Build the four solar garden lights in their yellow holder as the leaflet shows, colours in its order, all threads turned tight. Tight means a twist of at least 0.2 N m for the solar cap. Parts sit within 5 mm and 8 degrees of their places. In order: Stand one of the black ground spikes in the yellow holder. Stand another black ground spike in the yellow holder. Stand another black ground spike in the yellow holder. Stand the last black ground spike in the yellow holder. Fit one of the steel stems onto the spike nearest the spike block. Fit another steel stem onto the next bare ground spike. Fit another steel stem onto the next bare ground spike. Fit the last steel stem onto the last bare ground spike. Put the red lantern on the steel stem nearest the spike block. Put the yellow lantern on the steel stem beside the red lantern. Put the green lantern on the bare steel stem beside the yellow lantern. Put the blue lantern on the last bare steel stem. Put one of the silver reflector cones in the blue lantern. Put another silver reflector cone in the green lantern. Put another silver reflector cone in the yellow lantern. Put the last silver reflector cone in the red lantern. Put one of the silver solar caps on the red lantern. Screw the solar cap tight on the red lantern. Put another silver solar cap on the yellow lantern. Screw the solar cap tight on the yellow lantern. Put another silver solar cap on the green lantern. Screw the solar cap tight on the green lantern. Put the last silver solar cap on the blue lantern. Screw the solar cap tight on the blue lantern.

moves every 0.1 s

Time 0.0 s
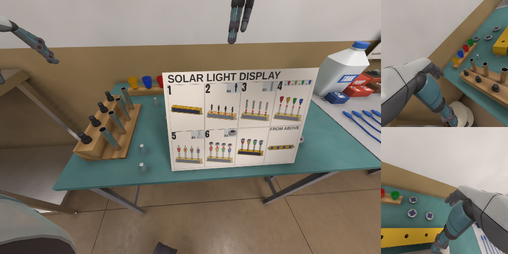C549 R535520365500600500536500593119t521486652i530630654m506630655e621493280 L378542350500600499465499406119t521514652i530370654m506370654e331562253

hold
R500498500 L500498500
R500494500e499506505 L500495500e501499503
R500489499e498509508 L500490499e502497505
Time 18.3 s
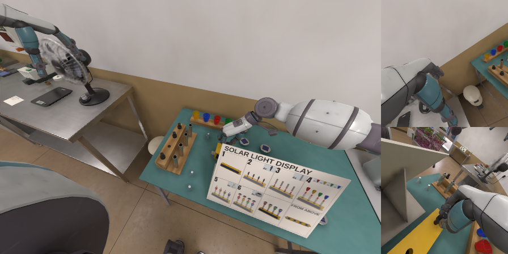C549 R552640349498600500400498499008t522542653i534573656m509568653e647557270 L386548372501600499465500406119t521514652i530370654m506370654e343577282

R500522499e497511501
R500513500
R500505500
hold
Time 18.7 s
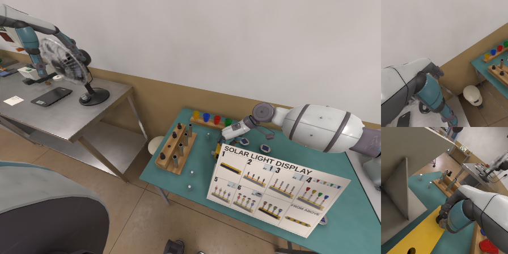C549 R552645349498600500400498499008t522542653i534573656m509568653e647560270 L386548372501600499465500406119t521514652i530370654m506370654e343577282

hold
R500502500t501503499i499496499
R500504500t500501500i500501500
R500504500t500499500m500501500
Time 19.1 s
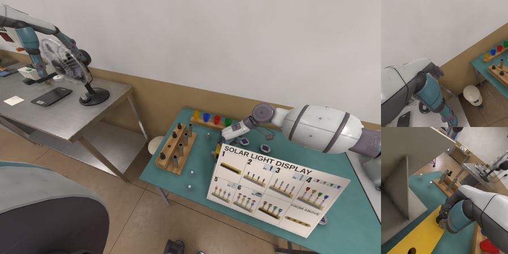C549 R552645349498600500400498499009t522541654i534574656m508568653e646561270 L386548372501600499465500406119t521514652i530370654m506370654e343577282

Ri500501500
Rt500499500i500501500m500502500
Ri500502500m500503501
Rt501497500i500504500m500505501
Rt501497500i500504500
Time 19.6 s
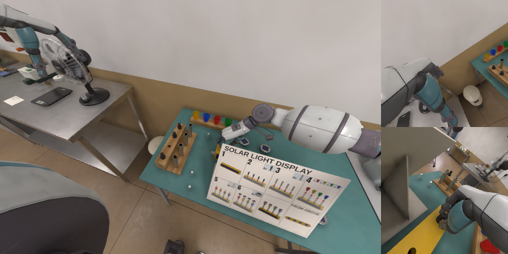C549 R552646349498600500400498499014t522539654i534576656m508571654e646561270 L386548372501600499465500406119t521514652i530370654m506370654e343577282

Rt501497500i499504500m500502500
R500497500i500501500
R500484500t500497499i500504499m500505500
R497471501t499494500i500505499m500509501e502485501
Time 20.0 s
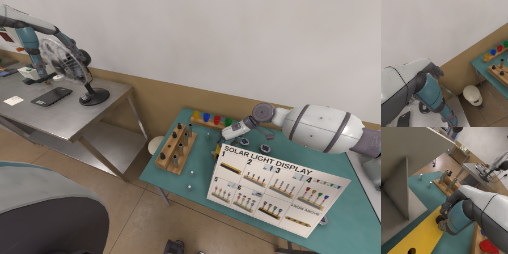C549 R552643348498600500400498499020t522536653i534579656m508574654e647560269 L386548372501600499465500406119t521514652i530370654m506370654e343577282

R487471505t499495500m500509501e497484509
R474479508t499498500e489489519
R461485512i500500499e482494528
R454486516i500499500e476493533
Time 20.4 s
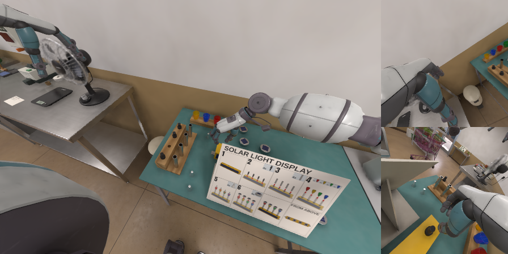C548 R541633352498600500400498499031t521532653i534584655m509583655e643554277 L386548372501600499465500406119t521514652i530370654m506370654e342577283

R450489517500500499500e471495536
R449490517e468495535
R449493516e467497534
R450494516e465497533
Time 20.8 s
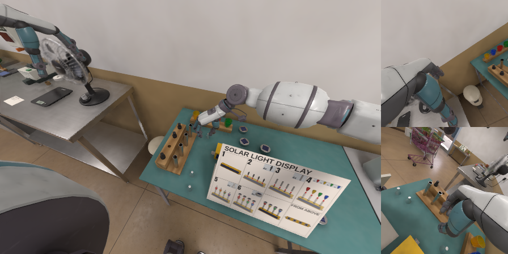C549 R520629359499600500400499499030t521532653i534583655m509583655e629552292 L387548372501600499465500406119t521514652i530370654m506370654e343577282

R449498516500500500500e463500532
R449498517e460500531
R449501517e459502529
R449505516501500500500e458503526
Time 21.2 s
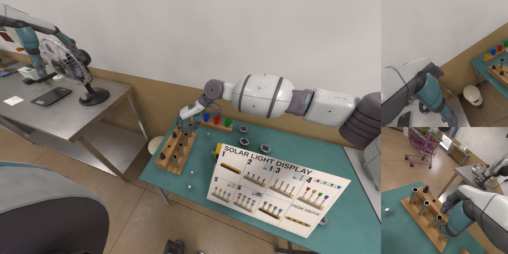C549 R498628366499600499400499499030t521532653i534583655m509583655e612552305 L386548372500600499465499406119t521514652i530370654m506370654e343577282

R453511514e459507523
R460515513e462510518
R472520509501500500500
R484520506
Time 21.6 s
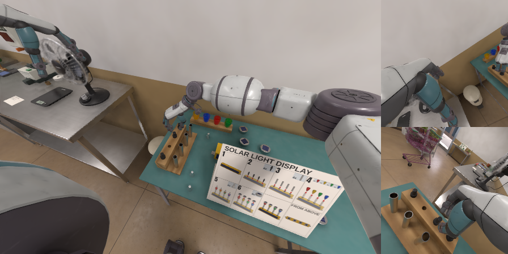C549 R481634372500600499400500499030t521532653i534583655m509583655e596556313 L387548372501600499465500406119t521514652i530370654m506370654e343577282

R494514502501500500500
R499505500
hold
hold
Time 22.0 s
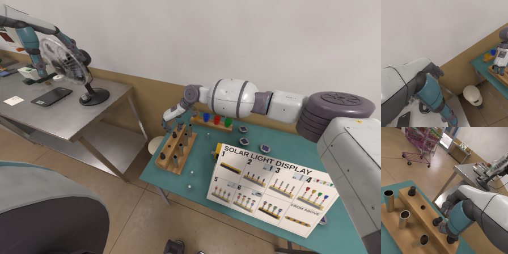C549 R479638372500600500400500499030t521532653i534583655m509583655e594558314 L387548372501600499465500406119t521514652i530370654m506370654e343577282

hold
hold
R500508501t500503500i500497500m501497500
R500516500t500504499i500497499m500498499
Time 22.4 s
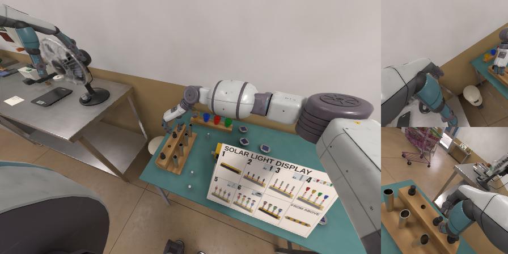C549 R479640373500600500400500499028t521534653i534582655m509582655e594559314 L387548372501600499465500406119t521514652i530370654m506370654e343577282

R499520500t500501500m500499500
R499517500t500501500i500498500m500499500e497508500
R500511500t500504499i500497499m500497499e498503500
Rt500500501i500500501m500499500
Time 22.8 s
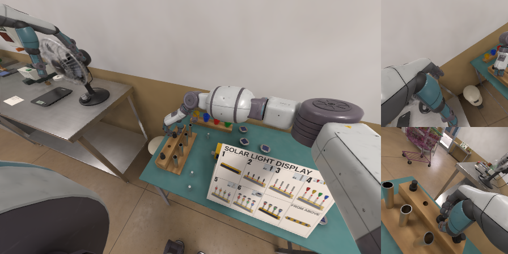C549 R479646372500600500400500499022t522537653i534578654m509579654e593563314 L386548372501600499465500406119t521514652i530370654m506370654e343577282

Rt500500501i500501500
Rt500499501i500500501m500500501
Rt500504500i500496500m500496500
Rt500507500i500495500m500495500
Ri500494500m500495500
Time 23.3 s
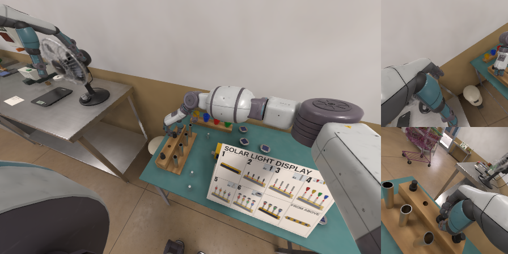C549 R479646373500600500400500499017t521539654i534576655m509576654e593563314 L387548372501600499465500406119t521514652i530370654m506370654e343577282

Rt500506500i500494500m500495500
Rt500501500i500499500m500495500
Rm500495500
Rm500495500
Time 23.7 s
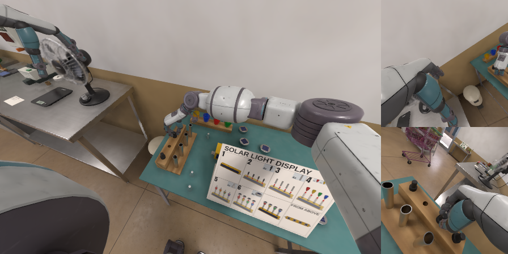C549 R479646373500600500400500499011t521541654i534575655m509571655e593563314 L387548372501600499465500406119t521514652i530370654m506370654e343577282

Rm500495500
Rt500504499i500497499m500500499
Rt501508498i499495499m500499499
Rt501513496i499494498m500498498
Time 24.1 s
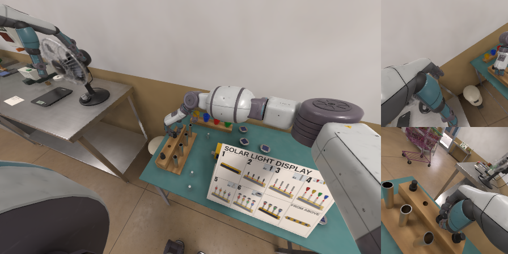C549 R479646373500600500400500499009t521542654i534574655m509569654e593563314 L387548372501600499465500406119t521514652i530370654m506370654e343577282

R500497500i499493498m500496498
R500483500t501509497i499494498m500497498
R500467500t501508498
R500459500e506474502
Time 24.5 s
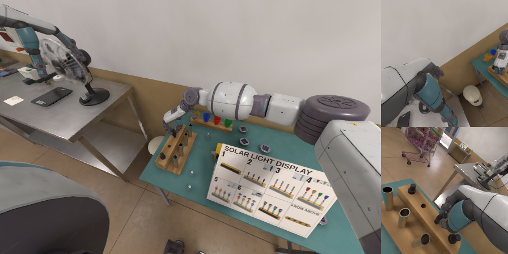C549 R479639373500600500400500499007t521544653i534574655m509568654e594559314 L387548372501600499465500406119t521514652i530370654m506370654e343577282

R502459499e506473502
R509455497e514473498
R519454494499501500500t502504499i499495498m500501501e523474492
R532461489i499494498m500500501e533478485
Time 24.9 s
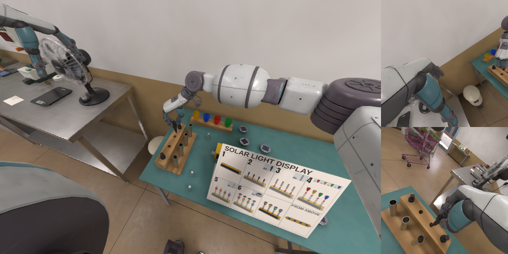C549 R483620371500600500400500500006t520544653i534575655m509566653e600547312 L386548371501600499465500406119t521514652i530370654m506370654e343577282

R543470486500501501500t503506498i498493498e540483479
R550482483t503508498m500499499e545490474
R553488483499501501500t503509498i498493498m500499499e545494470
R553494482t503510497i499492497m500498499e543498468
